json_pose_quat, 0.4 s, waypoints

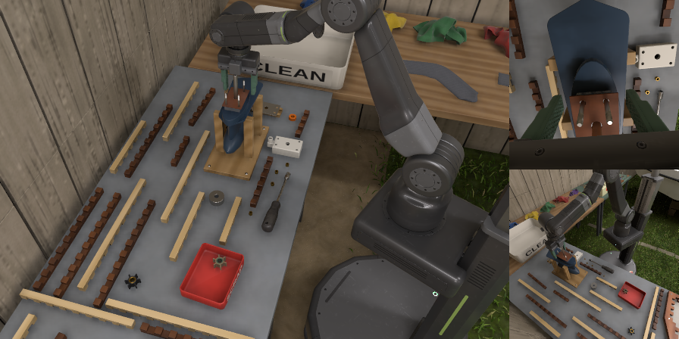R 649 25 226, 0 0 -100, -91 -41 0, 74. Base. Camera -104 866 1115, 43 -52 -74, -77 -64 0
{"arm": {"position": [0.649, 0.025, 0.226], "rotation": [0.001, 0.840, -0.543, -0.002], "gripper": 0.074}, "base": [0.000, 0.000, 0.000]}

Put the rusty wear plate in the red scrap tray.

{"arm": {"position": [0.649, 0.025, 0.225], "gripper": 0.034}}
